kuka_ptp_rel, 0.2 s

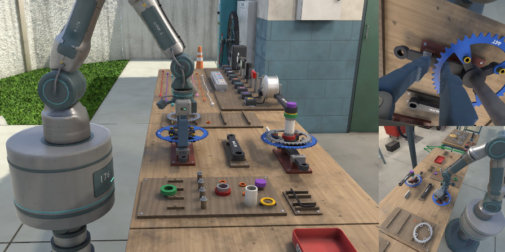R joints -11 18 131 -3 32 -5, 417 69 53, 0 -2 -100, -32 95 -2, 26. Torso joints 159. Base. Camera 756 -1114 513, -25 92 -32, 97 26 0

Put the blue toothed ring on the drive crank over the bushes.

PTP_REL {A1 0.02, A2 -0.51, A3 -0.19, A4 0.06, A5 0.69, A6 -0.09}
